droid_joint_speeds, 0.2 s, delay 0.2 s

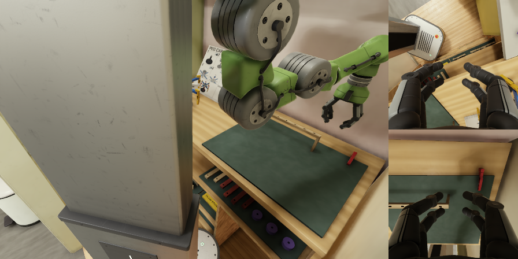R joints 52 7 83 11 135 127 -150, 387 -587 155, 0 1 -100, -60 -80 0, 37, tips 18 -26 147, 18 26 147, -18 26 147, -18 -26 147. L joints -3 -60 87 91 114 158 -40, 338 170 157, 2 -5 -100, 91 41 0, 39, tips 18 27 147, 18 -27 146, -18 -27 147, -18 27 146. Torso joints 747. Base. Camera -315 -180 558, 79 17 -60, 21 -98 0

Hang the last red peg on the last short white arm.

[0.24, 0.64, -0.89, -0.02, 0.24, -0.42, 0.00, 0.71, 0.000, 0.000, 0.000, 0.000, 0.000, 0.000, 0.000, 0.000, 0.000, 0.000, 0.000, 0.000, 0.01, 0.00, 0.00, 0.00, 0.01, 0.00, -0.01, 0.69, 0.000, 0.000, 0.000, 0.000, 0.000, 0.000, 0.000, 0.000, 0.000, 0.000, 0.000, 0.000, 0.000, 0.000, 0.000, 0.00]
